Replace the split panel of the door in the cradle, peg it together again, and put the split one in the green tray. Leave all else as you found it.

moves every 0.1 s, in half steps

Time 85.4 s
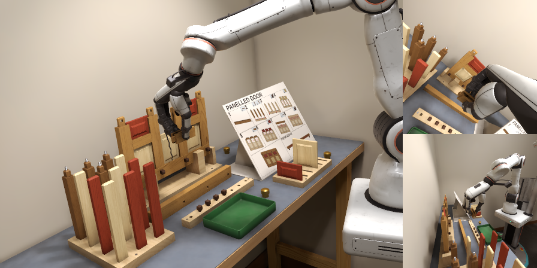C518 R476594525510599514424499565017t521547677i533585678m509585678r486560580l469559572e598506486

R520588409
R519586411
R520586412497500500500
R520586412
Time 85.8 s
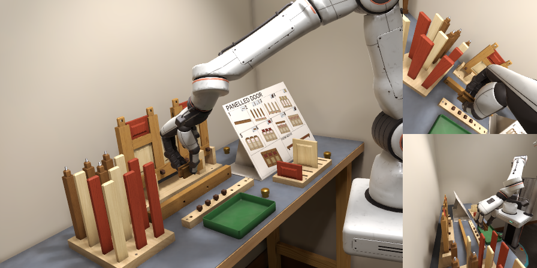C518 R480614505510598514424498564017t521547677i533585678m509585678r486560580l469559572e596507482

R519588411
R519586414
R518584418
R516580424499500502500
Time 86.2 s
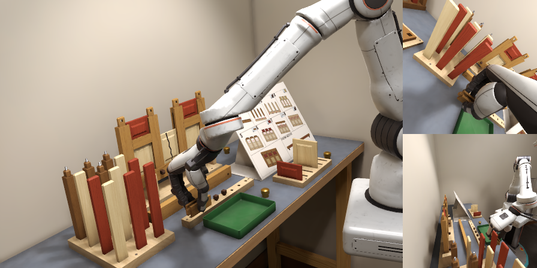C518 R484633486510599514423498564017t521547677i533585678m509585678r486560580l469559572e589509477

R512570446
R510562465
R505548484
R502538497
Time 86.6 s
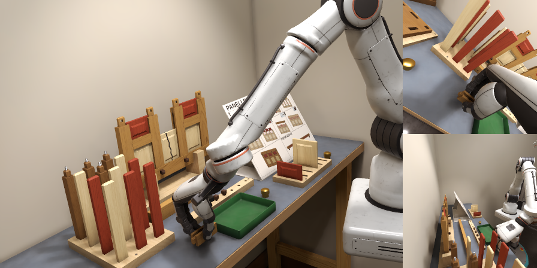C518 R485647477509599514424498564017t521547677i533585678m509585678r486560580l469559572e581513472

R503526502
R503516502
R502506501
hold
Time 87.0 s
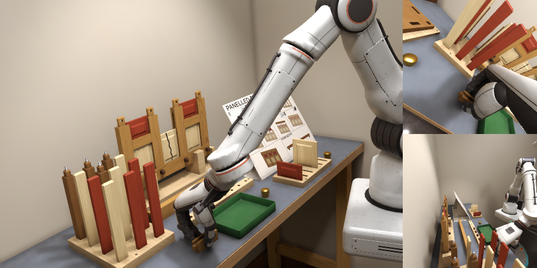C518 R485652477509599513424498564017t521547677i533585678m509584678r486560580l469559572e578514471

hold
R502498501t500514496i499493498m499494498r500501500
R502496501t500505499i500498499m500498499
R502490501t500499500i500501500m500501500r500499500
R502482501t500499500i500501500r500499500
